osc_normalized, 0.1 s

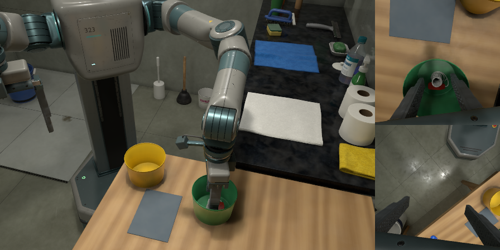R 570 -325 259, 0 0 -100, 0 100 0, 128. L 777 83 46, 0 0 -100, -91 41 0, 60. Camera 1232 -225 742, -69 35 -63, 43 90 2

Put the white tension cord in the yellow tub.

[0.000, 0.000, 0.000, 0.000, 0.000, 0.000, -1.00, -0.003, 0.004, -0.026, 0.000, 0.000, 0.000, 0.07]
